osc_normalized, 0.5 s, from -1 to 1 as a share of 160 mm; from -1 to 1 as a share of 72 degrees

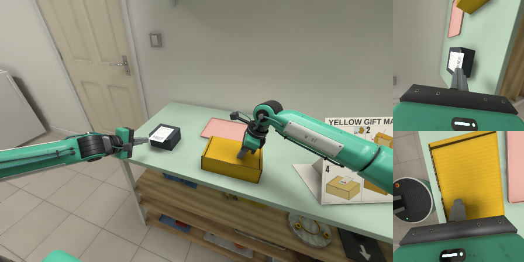R 637 36 92, 0 27 -96, 100 1 0, 0. L 567 429 113, 87 -26 -42, -43 0 -90, 0. Base. Head 21 34. Camera 135 33 533, 77 29 -57, 35 -94 0

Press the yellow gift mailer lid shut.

[0.003, 0.000, 0.047, 0.000, 0.000, 0.000, 1.00, 0.000, 0.000, 0.000, 0.000, 0.000, 0.000, 1.00, 0.000, 0.000, 0.000, 0.000, 0.000]
